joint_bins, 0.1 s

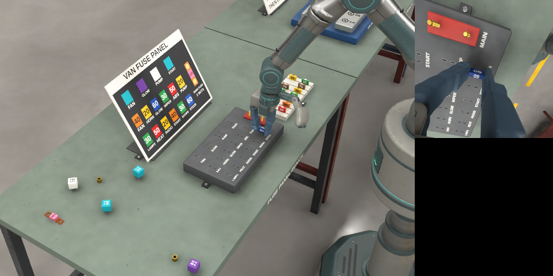R joints -4 41 109 0 30 -69, 550 33 71, 0 0 -100, -95 30 0, 27. Torso joints 240. Base. Camera 385 1492 1346, 18 -72 -67, -97 -25 0

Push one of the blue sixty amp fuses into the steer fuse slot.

128 131 127 128 126 128 0 128 128 128 128
